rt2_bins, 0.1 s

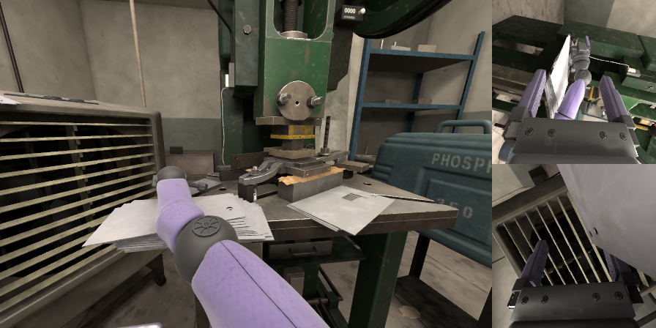R 712 -316 31, 88 -35 -34, -23 31 -92, 68. L 544 11 82, 62 -76 -21, 13 -16 98, 68. Head -52 12. Camera 191 -74 210, 60 -77 -21, -78 -62 1

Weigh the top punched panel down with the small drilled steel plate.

0 127 124 127 129 128 121 2 128 128 128 128 128 128 0 128 128
